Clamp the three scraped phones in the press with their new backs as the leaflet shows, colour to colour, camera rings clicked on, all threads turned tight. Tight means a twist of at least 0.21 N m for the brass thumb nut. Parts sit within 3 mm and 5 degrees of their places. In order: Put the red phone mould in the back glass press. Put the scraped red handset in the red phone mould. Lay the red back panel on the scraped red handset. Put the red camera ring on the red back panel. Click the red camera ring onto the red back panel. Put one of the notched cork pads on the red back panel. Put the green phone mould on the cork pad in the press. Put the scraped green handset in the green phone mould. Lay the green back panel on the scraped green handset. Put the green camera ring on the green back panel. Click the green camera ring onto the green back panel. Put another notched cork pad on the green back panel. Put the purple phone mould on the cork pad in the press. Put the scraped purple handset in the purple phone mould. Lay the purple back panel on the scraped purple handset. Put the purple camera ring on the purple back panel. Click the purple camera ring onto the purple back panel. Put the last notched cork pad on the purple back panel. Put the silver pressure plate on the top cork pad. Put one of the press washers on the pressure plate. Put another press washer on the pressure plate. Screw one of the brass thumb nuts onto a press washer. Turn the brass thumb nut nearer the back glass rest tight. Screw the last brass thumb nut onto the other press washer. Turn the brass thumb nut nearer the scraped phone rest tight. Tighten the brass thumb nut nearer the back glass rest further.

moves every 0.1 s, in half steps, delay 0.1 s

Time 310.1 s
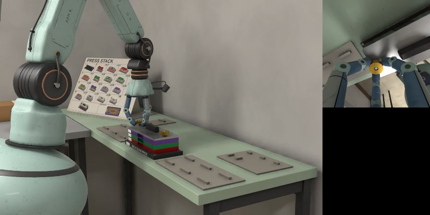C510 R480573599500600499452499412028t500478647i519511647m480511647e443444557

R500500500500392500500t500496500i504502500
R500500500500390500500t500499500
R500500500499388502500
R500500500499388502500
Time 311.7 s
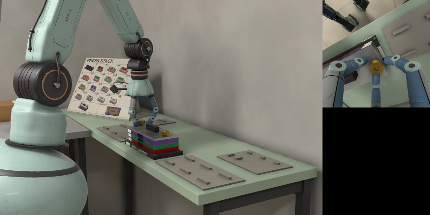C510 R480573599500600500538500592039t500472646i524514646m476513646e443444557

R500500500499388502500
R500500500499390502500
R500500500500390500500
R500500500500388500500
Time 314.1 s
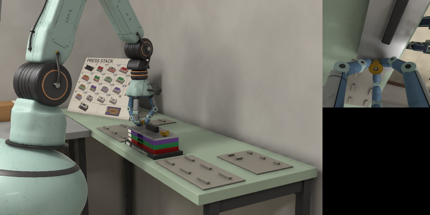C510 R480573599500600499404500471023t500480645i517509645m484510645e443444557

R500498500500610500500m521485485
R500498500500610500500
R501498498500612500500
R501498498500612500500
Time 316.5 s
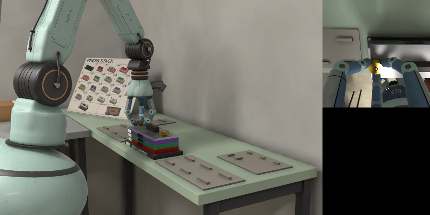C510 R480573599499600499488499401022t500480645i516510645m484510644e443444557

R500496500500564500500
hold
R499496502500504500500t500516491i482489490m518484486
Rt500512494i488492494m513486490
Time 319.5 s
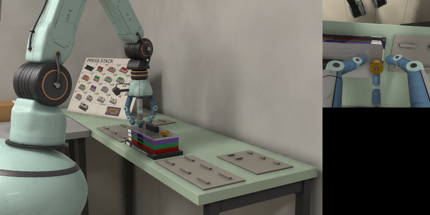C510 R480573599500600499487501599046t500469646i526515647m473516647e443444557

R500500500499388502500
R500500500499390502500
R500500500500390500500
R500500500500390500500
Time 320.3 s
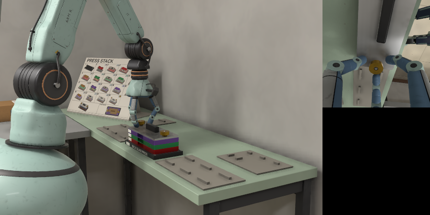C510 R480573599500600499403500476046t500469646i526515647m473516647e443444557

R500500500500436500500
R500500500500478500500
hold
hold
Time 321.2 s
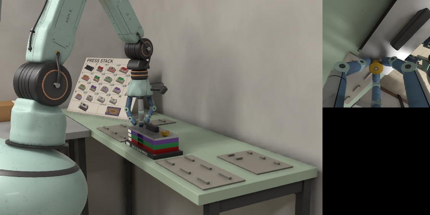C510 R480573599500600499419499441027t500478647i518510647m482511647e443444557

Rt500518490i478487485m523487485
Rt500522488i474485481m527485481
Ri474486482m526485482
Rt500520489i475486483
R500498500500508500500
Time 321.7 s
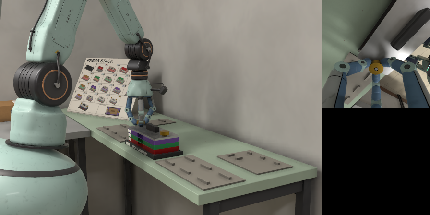C510 R480573599500600499419499441023t500480645i516509645m483509645e443444557

R500498500500546500500
R500498500500588500500
R500498500500606500500t500514493i481489489m519489489
R500498500500610500500t500515493i480489488m520488488
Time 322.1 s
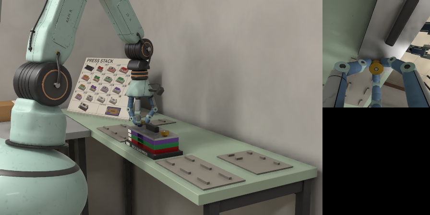C510 R480573599500600499404499472023t500480645i516509645m483509645e443444557

R500498500501610498500t500518491i477487485m523487485
R500498500501610498500t500520490i474486483m525485483
R500498500500612500500t500520489
R500498500500612500500
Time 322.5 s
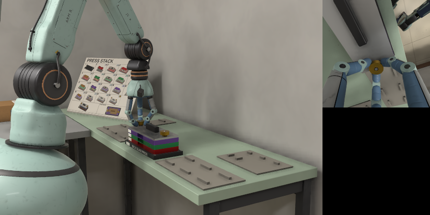C510 R480573599500600499409501542023t500480645i517509645m484510646e443444557

R500498500500610500500
R500498500500610500500
R500498500500610500500
R500498500500612500500
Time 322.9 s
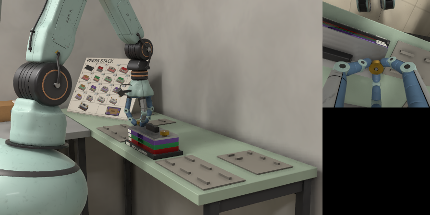C510 R480573599500600499481501598023t500480645i517509645m484510645e443444557

R500496500500610500500
R500496500500610500500
R500498500501610498500
R501498498501610498500
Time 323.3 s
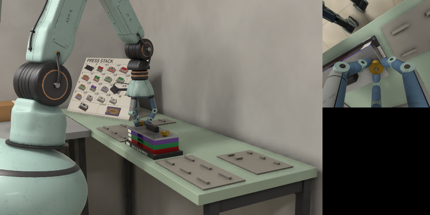C510 R480573599499600499560501580023t500480645i516509645m484510646e443444557

R501496498500612500500
R500496500500612500500
R500498500500612500500
R500496500500612500500
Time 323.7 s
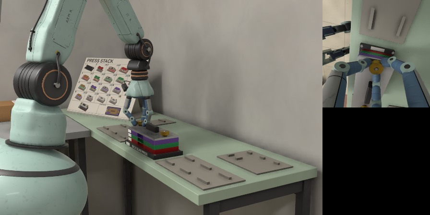C510 R480573599500600499598500520023t500480645i517509645m484510645e443444557

R501496498500612500500
R501496498500610500500
R500496500500612500500
R500496500500612500500i474488483m524484483
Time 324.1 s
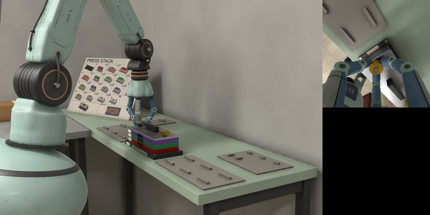C510 R480573599500600499574500432023t500480645i517509645m484510645e443444557

R500496500500610500500
R501496498500612500500
R501496498498610499500
R500496500498604499500
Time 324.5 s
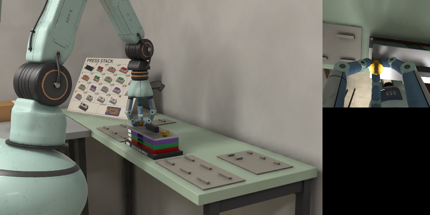C510 R480573599499600499509499400023t500480645i516509645m483509646e443444557

R500496500501564498500
R500496500501522498500
R500496500500504500500i475485483m526486483
hold
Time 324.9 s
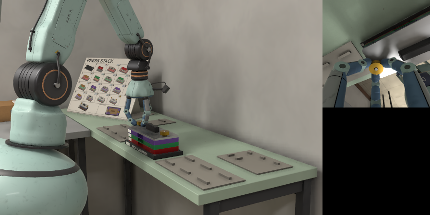C510 R480573599500600499452499413023t500480645i515510645m483508645e443444557

hold
hold
Ri476484483m526487483
R500494500
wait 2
Rt500510496i487491493m514493493
Rt500500501i499500500m501500500
Rt500498500i502501500m498501500
R500496500500494500500t500496499i503502499m497502499
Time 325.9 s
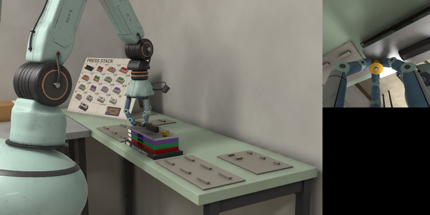C510 R480573599500600499451499413024t500479646i516511646m482509646e443444557

R500498500500456500500t500493499i507503499m494504499
R501500498500414500500t500493500i508504500m493505500
R501500498500396500500t500496501i506503501m495504501
R500500500500392500500t500498501i503501501m498502501
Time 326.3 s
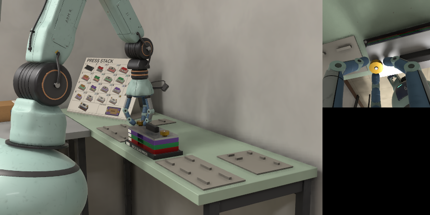C510 R480573599500600499481499402038t500473645i522514645m476512646e443444557

R498500499500394500500
R500500500499394502500
R500500500499394502500
R500500500500392500500
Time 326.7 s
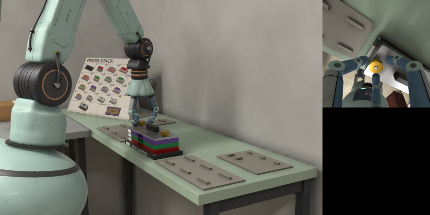C510 R480572599500600499558499418043t500471646i525515646m474514647e443444557

R500500500500392500500
R500500500500392500500
R500500500500392500500
R500500500500394500500
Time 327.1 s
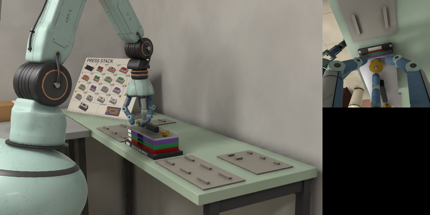C510 R480572599500600499599500486043t500471646i526515646m474514647e443444557

R500500500499394502500
R500500500499394502500
R500500500500396500500
R500500500500394500500
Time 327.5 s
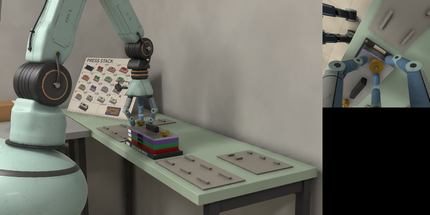C510 R480572599500600499578501562043t500471646i526515646m474514647e443444557

R500500500500392500500
R500500500500394500500
R500500500500394500500
R500500500500394500500
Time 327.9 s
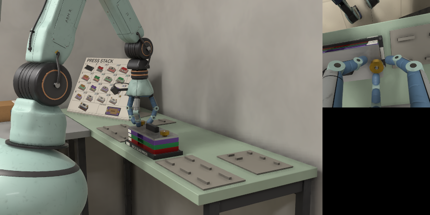C510 R480573599500600499519501598043t500471646i526515646m474514647e443444557

R500500500500394500500
R500500500500394500500
R500500500500392500500
R500500500500392500500
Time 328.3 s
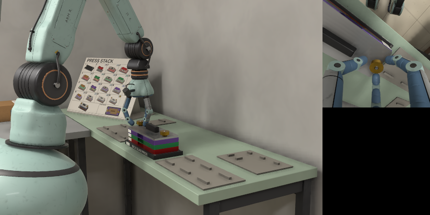C510 R480573599500600500435500576043t500471646i526515646m474514647e443444557

R500500500498392499500
R500500500498392499500
R500500500500392500500
R500500500500402500500
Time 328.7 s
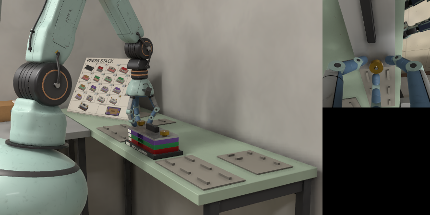C510 R480573599500600499400500505043t500471646i526515646m474514647e443444557

R500500500500440500500
R500500500500478500500
hold
hold
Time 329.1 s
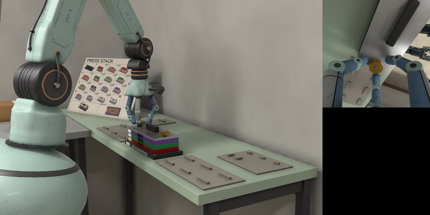C510 R480573599500600499409500459043t500471646i526515646m474514647e443444557

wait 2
R499504502
hold
R500502500
hold
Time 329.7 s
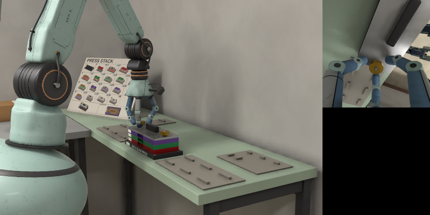C510 R480573599500600499409500459043t500471646i526515646m474514647e443444557

hold
Rt500505500i495497500m505498500
Rt500511500i490494500m511495500
Rt500511500i490494500m510495500
Rt500503499i495497498m505497498
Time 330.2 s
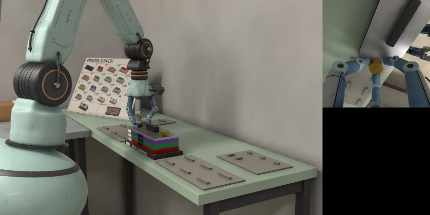C510 R480573599500600499409500459029t500478646i520511647m480512647e443444557

Rt500507496i490494494m512493493
Rt500512494i484491491m517490490
Rt500510496i488493494m513492493
R500498500500506500500
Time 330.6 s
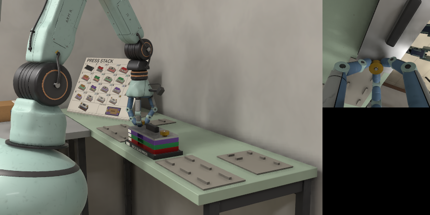C510 R480573599500600499409500459024t500480645i517510645m482510646e443444557

R500498500500540500500
R500498500500576500500
R500498500500594500500t500509496
R500498500500596500500t500510495i487493493m514491492
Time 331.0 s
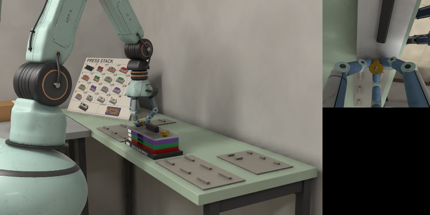C510 R480573599500600499400500496024t500480646i517509645m483511646e443444557

R500498500500598500500t500512494i485492492m516489491
R501498498500598500500t500514494i483491491m518488490
R501498498500598500500
R500498500500596500500t500513494
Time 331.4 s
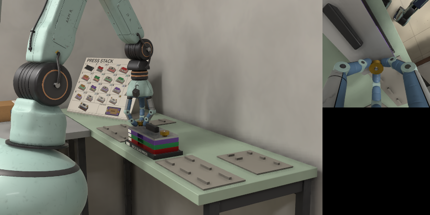C510 R480573599500600499424501564023t500481645i517510645m483511646e443444557

R500498500500596500500m517486490
R501498498500598500500
R501498498500598500500m514485490
R501498498500590500500
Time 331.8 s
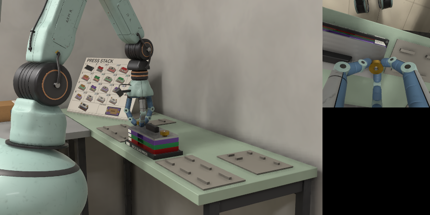C510 R480573599500600499477501597023t500481645i516510645m484512646e443444557

R501498498500556500500
R501498498500520500500
hold
hold
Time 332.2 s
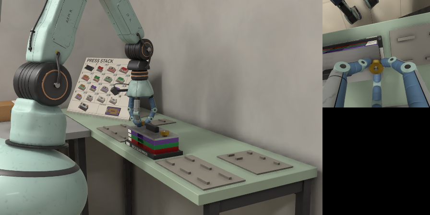C510 R480573599500600499521501598023t500480646i517510645m484511646e443444557

R501498498500544500500
R501498498500584500500m514484490
R501498498500562500500
R501498498500524500500
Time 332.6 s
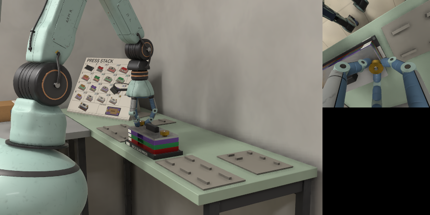C510 R480573599500600499555501584023t500480646i517509645m484511645e443444557

hold
Rt500514493m513483490
R499498497500506500500
R499498497500546500500
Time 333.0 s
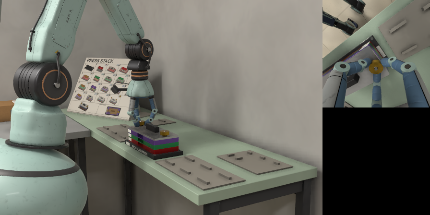C510 R480573599500600499559501581023t500480646i517509645m484511645e443444557

R499498497500580500500
R499498497500560500500
hold
Rm512482490
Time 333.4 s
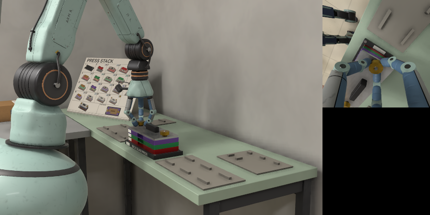C510 R480573599500600500586500552023t500480646i517509645m484511646e443444557

hold
R498498499500508500500
R498498499498546499500
R499498497498580499500
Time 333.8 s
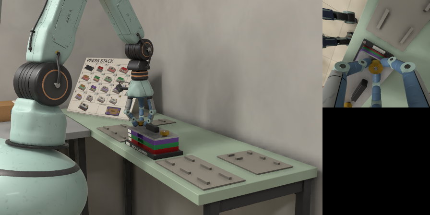C510 R480573599500600500590500544023t500480646i516509645m483510646e443444557

R499498497500562500500
hold
R498498499
R498498499500502500500i482493491m512482491
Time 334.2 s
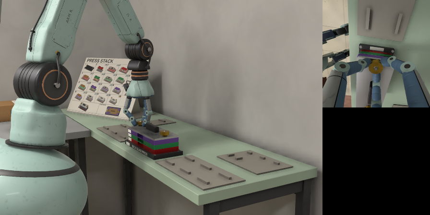C510 R480573599500600499599500512023t500480646i517508645m484510646e443444557

hold
Rm513487491
Ri482492490m514492492
hold
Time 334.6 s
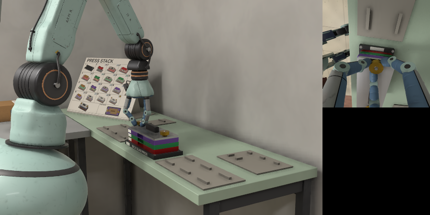C510 R480573599500600499599500511023t500480645i517509646m482504645e443444557

Rm515493492
R500496500
Ri482491490m516494492
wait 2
R500496500500546500500m516495492
R500496500500586500500
R500496500500564500500
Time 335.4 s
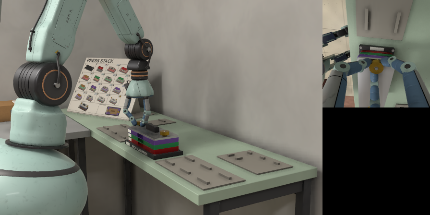C510 R480573599500600499600500498023t500481645i518508646m483506645e443444557

R502498501500524500500
hold
hold
Ri479493489m514493493
